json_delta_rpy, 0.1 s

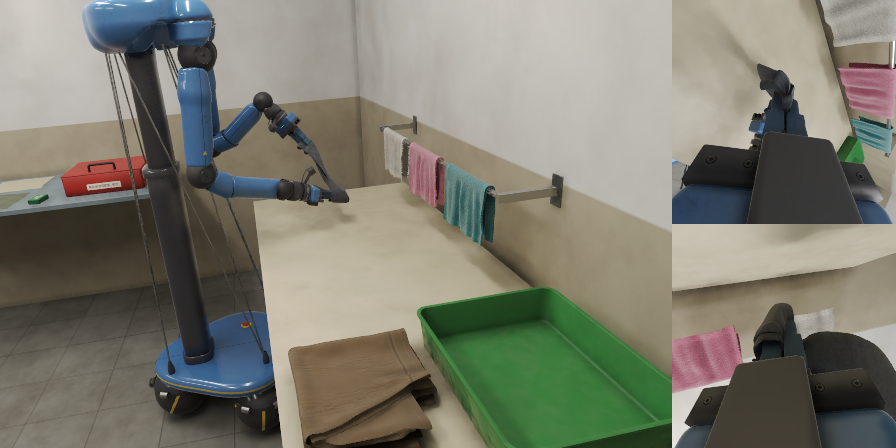R 508 -66 118, 93 22 -30, -24 97 -3, 7. L 423 47 313, 64 -17 -75, 51 -64 58, 7. Base. Camera 159 -1850 702, 17 92 -36, 97 -21 -7

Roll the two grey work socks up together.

{"right": {"position": {"x": -0.1, "y": -0.7, "z": 0.3}, "rotation": {"roll": 3.4, "pitch": 1.0, "yaw": -1.0}, "grip": 0.02}, "left": {"position": {"x": -1.1, "y": 0.9, "z": -4.1}, "rotation": {"roll": -0.4, "pitch": -0.3, "yaw": 0.4}, "grip": 0.00}}
